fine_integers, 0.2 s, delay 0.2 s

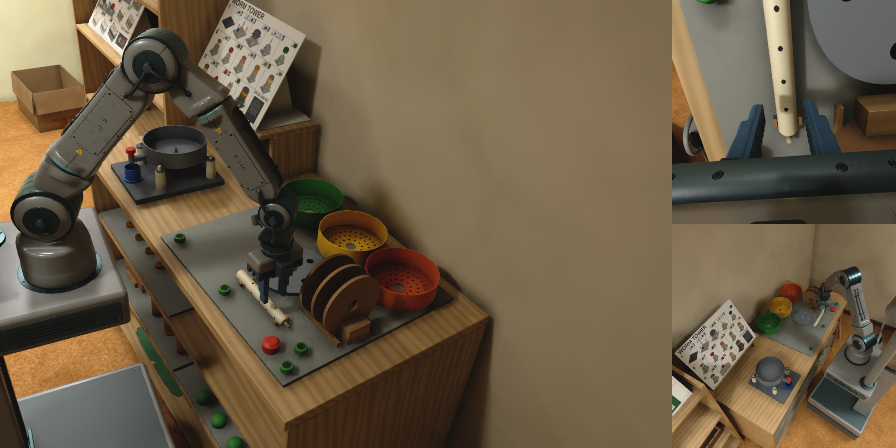R 455 -223 69, 0 1 -100, 99 15 0, 36. Camera 22 -1099 942, 45 69 -57, 87 -48 11
45508,-22335,6857,-20425,-23806,-41,3630

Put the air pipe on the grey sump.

45499,-22511,6702,-20292,-23988,-41,3630
